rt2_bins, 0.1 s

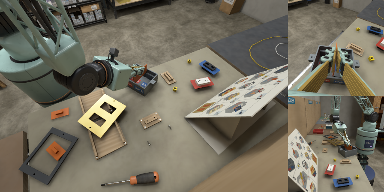R 484 -369 103, 73 37 -57, 46 -89 0, 2. Base. Camera 287 -812 570, 25 52 -82, 89 -46 -1

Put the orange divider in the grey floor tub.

0 128 128 126 128 128 128 255 128 128 128
